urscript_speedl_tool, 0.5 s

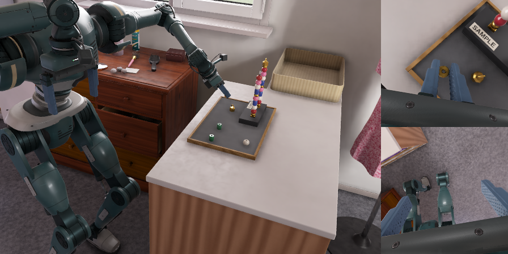R -259 384 734, 0 100 0, -57 0 -82, 110. L 185 627 1319, 64 76 12, 20 -1 -98, 17. Base. Camera 685, 3 52 85, 100 -5 0

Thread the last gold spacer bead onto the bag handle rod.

speedl(in_tool([0.000, 0.000, 0.000, 0.00, 0.00, 0.00]), a=5) # right
rq_move(0) # right
speedl(in_tool([0.153, 0.112, -0.112, 0.00, 0.00, 0.00]), a=5) # left
rq_move(254) # left
set_base([0.000, 0.000, 0.000])
